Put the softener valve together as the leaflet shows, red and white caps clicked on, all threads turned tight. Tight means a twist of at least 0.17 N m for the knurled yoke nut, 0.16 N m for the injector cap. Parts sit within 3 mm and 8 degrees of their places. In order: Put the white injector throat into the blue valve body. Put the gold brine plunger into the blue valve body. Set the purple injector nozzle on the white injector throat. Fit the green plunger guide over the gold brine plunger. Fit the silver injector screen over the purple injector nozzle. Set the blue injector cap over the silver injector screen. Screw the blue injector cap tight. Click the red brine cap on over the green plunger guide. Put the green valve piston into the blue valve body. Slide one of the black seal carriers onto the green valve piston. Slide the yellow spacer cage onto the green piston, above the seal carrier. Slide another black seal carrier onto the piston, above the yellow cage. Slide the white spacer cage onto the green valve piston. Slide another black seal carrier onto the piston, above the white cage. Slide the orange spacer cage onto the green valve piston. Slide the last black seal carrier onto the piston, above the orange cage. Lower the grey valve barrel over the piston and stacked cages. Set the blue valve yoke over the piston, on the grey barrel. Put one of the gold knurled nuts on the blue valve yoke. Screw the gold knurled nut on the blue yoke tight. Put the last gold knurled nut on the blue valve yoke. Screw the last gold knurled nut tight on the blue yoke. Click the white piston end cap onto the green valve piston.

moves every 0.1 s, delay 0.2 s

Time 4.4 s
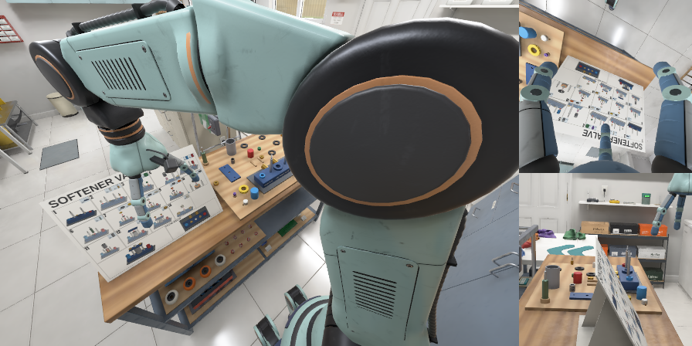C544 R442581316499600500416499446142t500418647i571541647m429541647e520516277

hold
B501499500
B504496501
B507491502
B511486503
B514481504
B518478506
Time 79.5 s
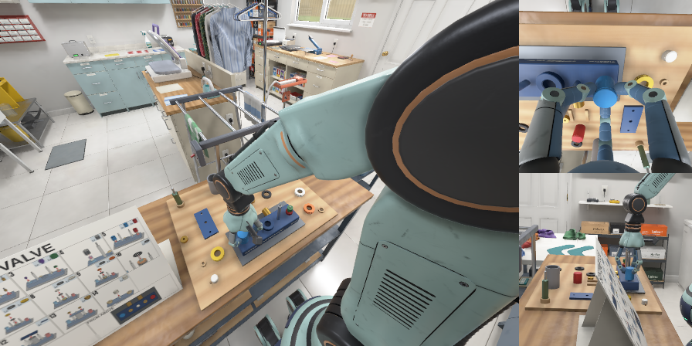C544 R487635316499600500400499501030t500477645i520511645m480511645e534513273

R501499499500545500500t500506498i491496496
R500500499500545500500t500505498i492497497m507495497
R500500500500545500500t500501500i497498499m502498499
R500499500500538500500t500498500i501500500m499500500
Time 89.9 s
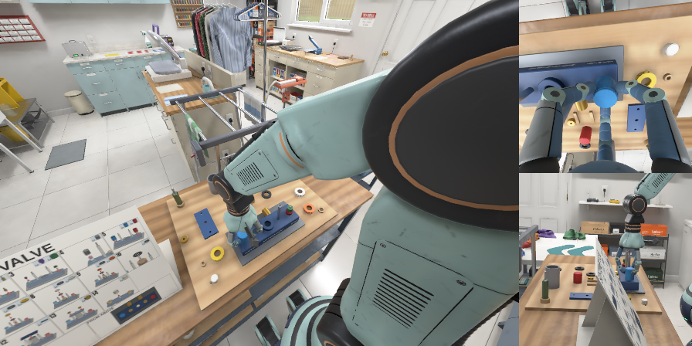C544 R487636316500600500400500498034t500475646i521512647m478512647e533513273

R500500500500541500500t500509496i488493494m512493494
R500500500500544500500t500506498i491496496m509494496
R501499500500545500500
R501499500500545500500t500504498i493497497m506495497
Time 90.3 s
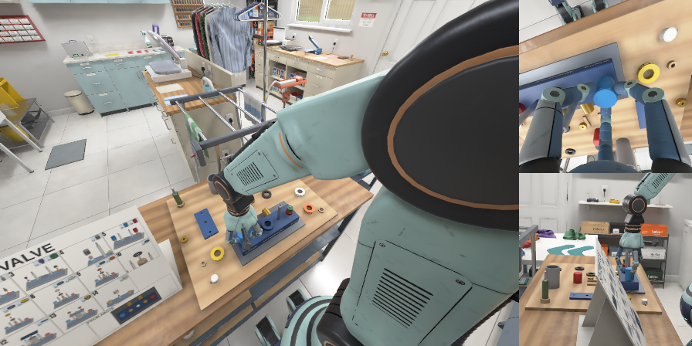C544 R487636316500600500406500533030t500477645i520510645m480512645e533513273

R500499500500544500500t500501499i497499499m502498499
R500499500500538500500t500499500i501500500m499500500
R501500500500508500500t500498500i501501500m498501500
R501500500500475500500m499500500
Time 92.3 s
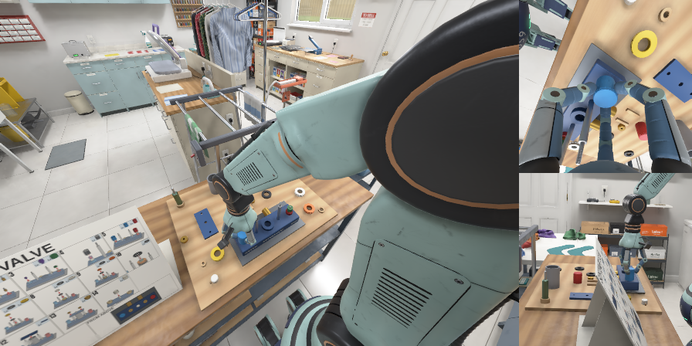C544 R487636316500600500446500584032t500476645i521511646m480512646e533513273

R500500500500458500500
R500500500500456500500t500501500
R500500500500456500500
R500500500500455500500t500502501i502501501m502499501
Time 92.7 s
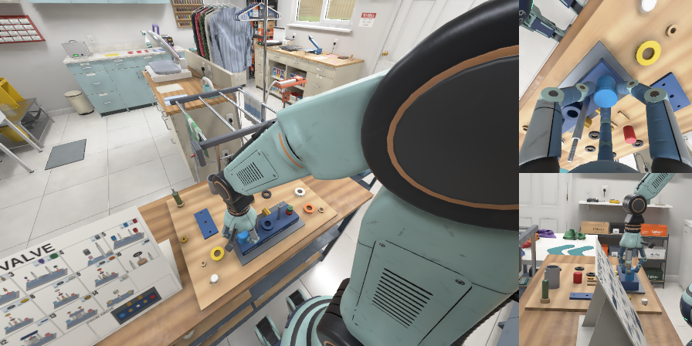C544 R487636316500600500425500566035t500475645i522513646m478513646e533513273

R500500500499455500500t500501500i497498499m503498499
R500500500499459500500t500505498i491495497m509495496
R500500500500474500500t500508496i487492494m513492493
Rt500506497i491494496m511495495
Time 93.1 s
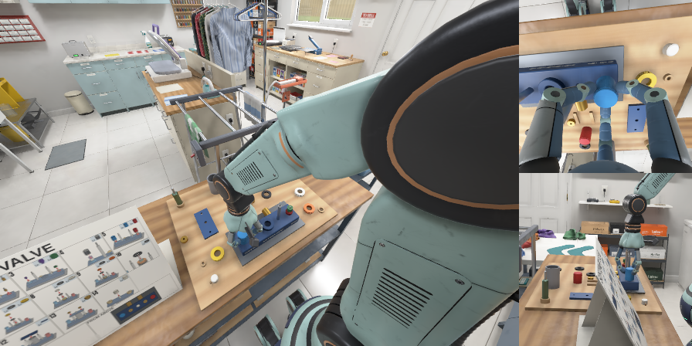C544 R487636316500600500400500497033t500476646i521512646m479512646e533513273

Rt500503498i494496497m508497497
Rt500503499
R500500500500503500500
R500500500500518500500t500504499
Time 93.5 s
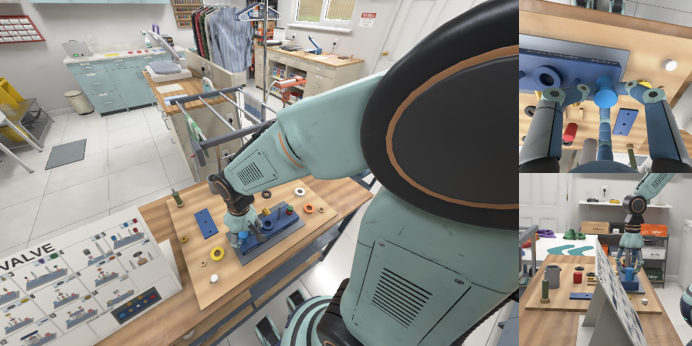C544 R487636316500600500402500482031t500477645i520512645m479511645e533513273

R500500500500535500500i494496498
R500500499500543500500
R500499499500545500500
R500500500500544500500t500505498i491496497m508495497
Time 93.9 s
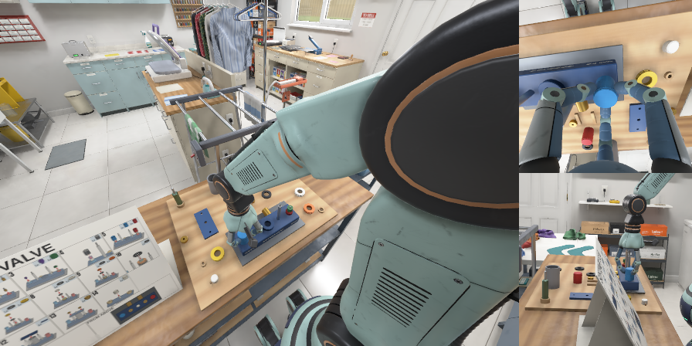C544 R487636316500600500401500517031t500476645i521511645m480512645e533513273

R500500500500545500500i493497497m507496497
R500499499500545500500t500501499i498499499m502499499
R500500499500539500500t500499500i501501500m499501500
R500500500500507500500t500498500i502501500m498501500
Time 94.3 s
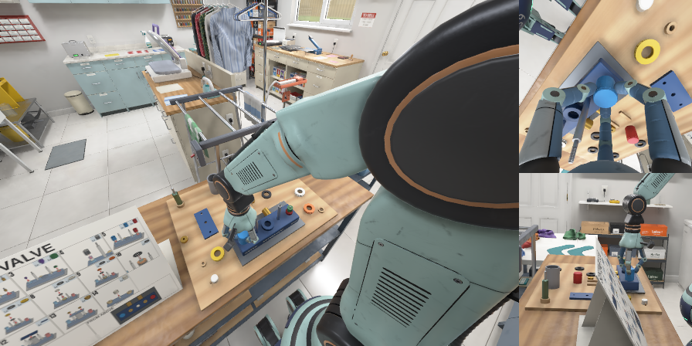C544 R487636316500600500433500575031t500477645i521511645m480512646e533513273

R500500500500474500500m499500500
R500500500500459500500
R500500500500456500500
R500500500500456500500
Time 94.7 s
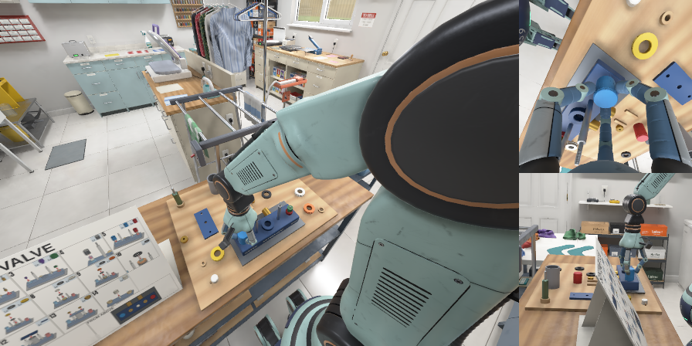C544 R487636316500600500431500572035t500475645i523512646m478513646e533513273

R500500500500455500500t500502502i498500501m502499501
R500500500500455500500
R500500500500461500500t500498500i500501500m501500500
R500500500500492500500t500502498i495498498m506497497
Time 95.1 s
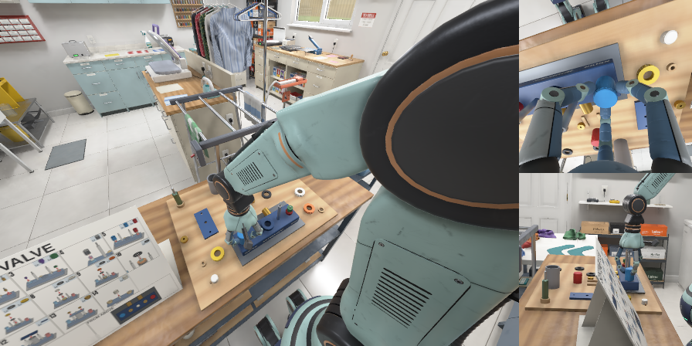C544 R487636316500600500401500514035t500475646i522512646m478513647e533513273

R500500500500526500500t500506497i490495496m510494495
R500500500500542500500t500509497i489493495m512493495
R500499500500545500500t500504498i493497497m507495497
R500499500500545500500
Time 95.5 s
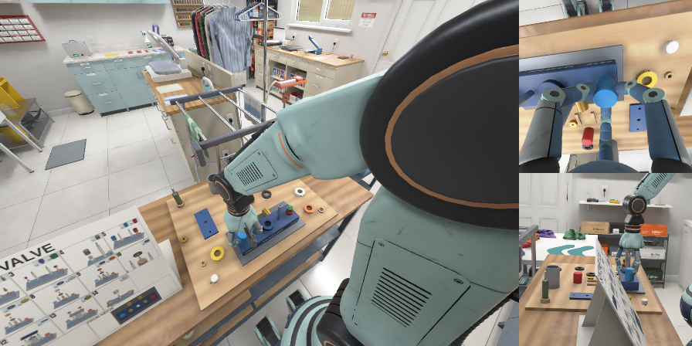C544 R487636316500600500401500517031t500476645i520511646m480512646e533513273

R500500500500544500500t500503499i494498498m505496498
R501499500500545500500t500501500i498499499m502499499
R501499499500539500500t500499500i501500500m499501500
R500500499500507500500t500498500i502501500m498501500
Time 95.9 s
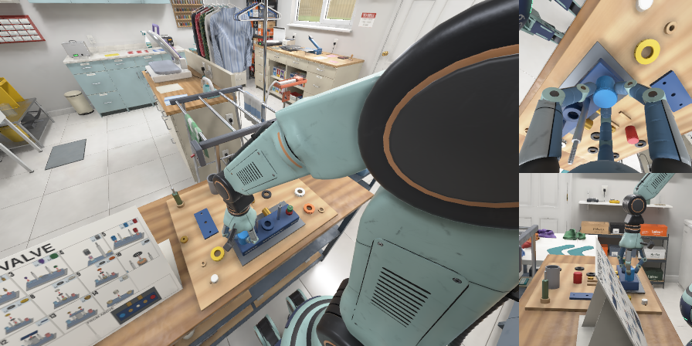C544 R487636316500600500433500575031t500476645i520511646m480513646e533513273

R500500500500474500500
R500500500500458500500
R500500500500455500500
R500500500500455500500
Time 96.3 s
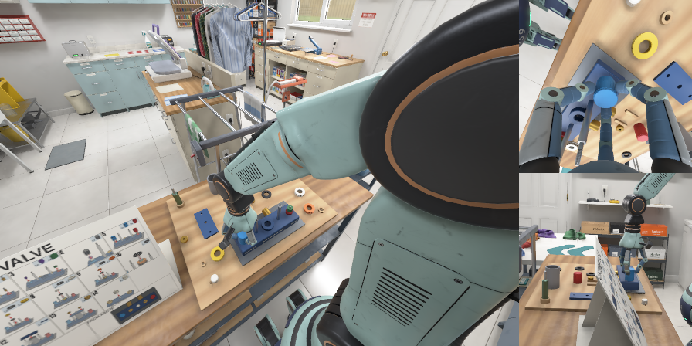C544 R487636316500600500437500578035t500474646i522512646m478514646e533513273

R500500500500456500500t500503501i498500501m502498501
R500500500500456500500t500501500i497500499m502498499
R500500500500462500500t500504498i492496497m508495497
R500500500500492500500t500508497i488493495m513493494
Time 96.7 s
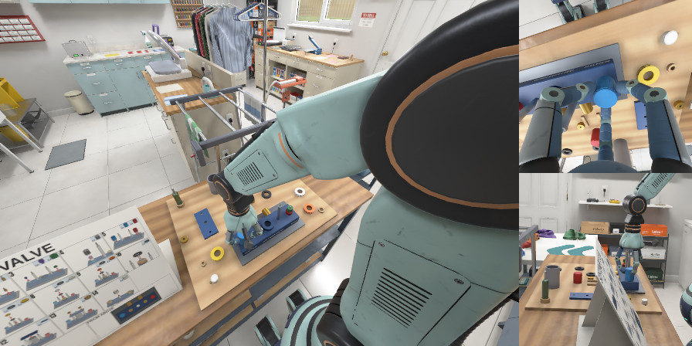C544 R487636316500600500401500513035t500475646i522512646m478513647e533513273

R500500500500526500500t500506498i491494496m510494496
R500500500500542500500
R500500500500545500500t500506498i491495496
R501500499500545500500i490495496m510494496
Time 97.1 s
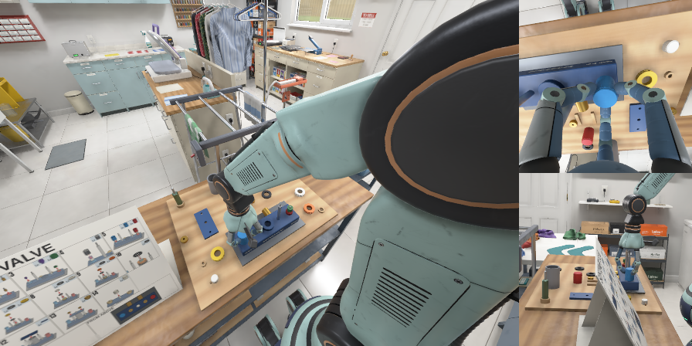C544 R487636316500600500401500517031t500476645i520511645m480512646e533513273

R501500499500544500500t500505498i492496497m508495497
R500500500500545500500t500502499i497499499m503498499
R500500500500539500500t500499500i500501500m499499500
R500500499500508500500t500498500i500503500m497498500
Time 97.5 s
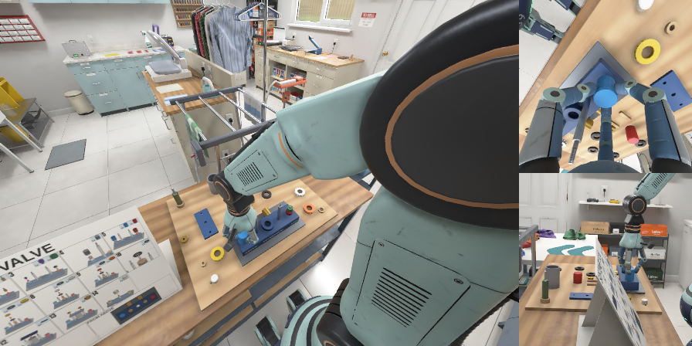C544 R487636316500600500433500574031t500476645i521510646m481513646e533513273

R501500499500476500500m497498500
R501500500500471500500
R500500500500479500500m500499499
R500500500500484500500
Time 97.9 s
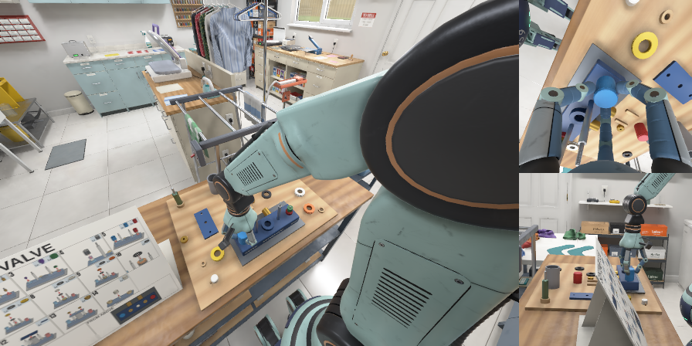C544 R487636316500600500433500575036t500474645i522513646m477513646e533513273

R500500500500485500500
R500500500500485500500
R500500500500483500500
R500500500500473500500
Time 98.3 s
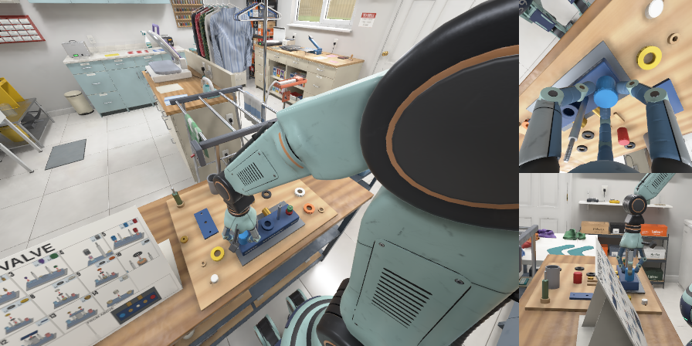C544 R487636316500600500419500558035t500474645i522513646m477512645e533513273

R500500500500462500500t500502501i498499501m502499501
R500500500500457500500i502501501m498502501
R500500500500459500500t500499500i499500500m501500500
R500500500500474500500t500504498i493496497m508496497
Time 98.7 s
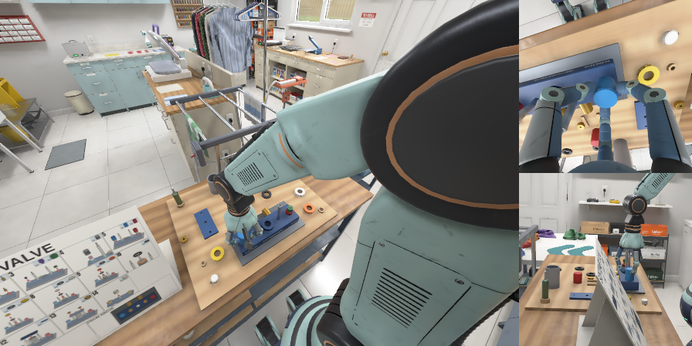C544 R487636316500600500401500513034t500475646i522513646m477512646e533513273

Rt500509497i487492495m513493495
hold
R500500500500500500500
Rm512494495
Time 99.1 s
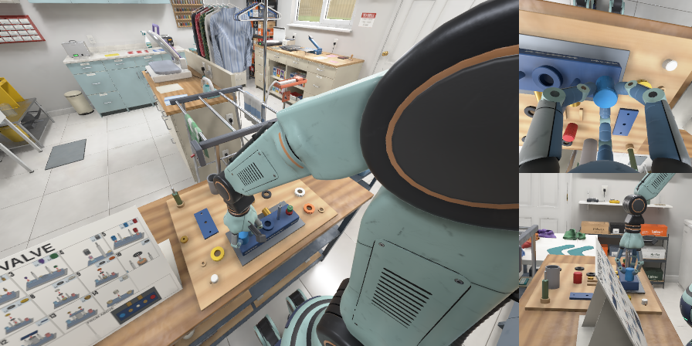C544 R487636316500600500402500482031t500477646i520512646m479512646e533513273

R500500500500503500500t500508497i489493495
R500500500500518500500i488493495
R500500500500535500500m513494495
R500500500500543500500i487494494m512492495
R500500500500545500500t500509497i485497494m510489495
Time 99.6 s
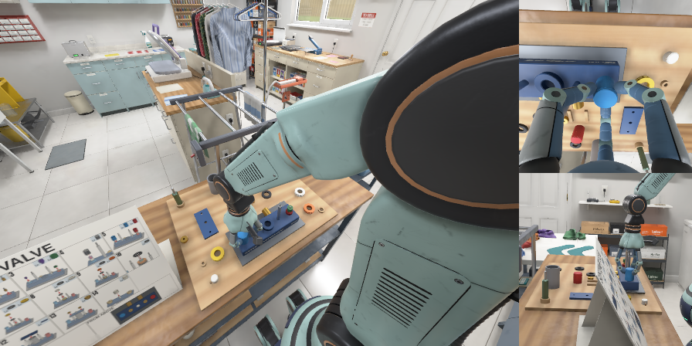C544 R487636316500600500400500493031t500477646i520511646m480512646e533513273

R500500500500545500500i484500495m508486495
R500500500500485500500i483502495m506485495
Ri482503494m505484495
hold
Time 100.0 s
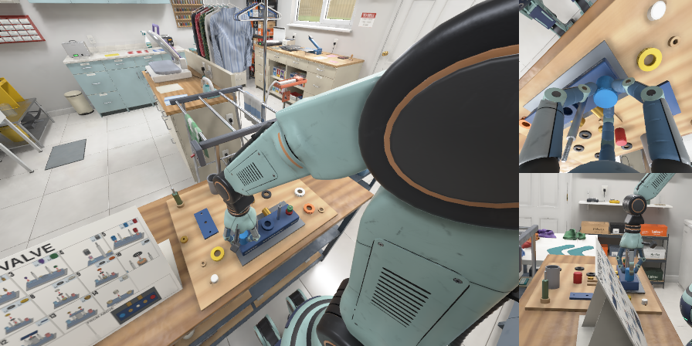C544 R487636316500600500416500553030t500477646i522506646m483516646e533513273

Ri487497495m512490494
hold
Rt500514494i482493491m519486490
Rt500520489i474488484m527482482
R501500502500502500500t500521489m527481482
R501500502500505500500i474488484m527481482
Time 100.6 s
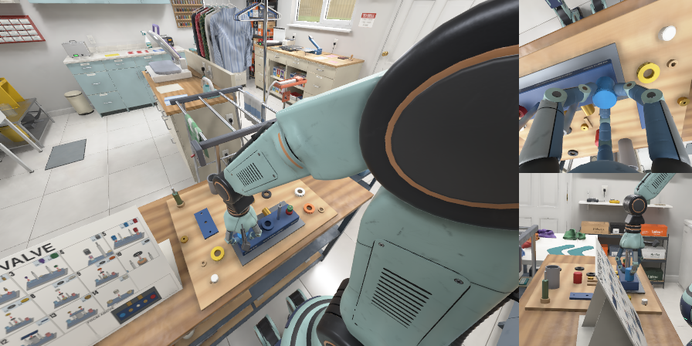C544 R487636316500600500404500528029t500478646i518511646m478512646e533513274

R500500501500508500500t500520490
R500500501500510500500
R500500501500510500500
R500500501500510500500i472490484
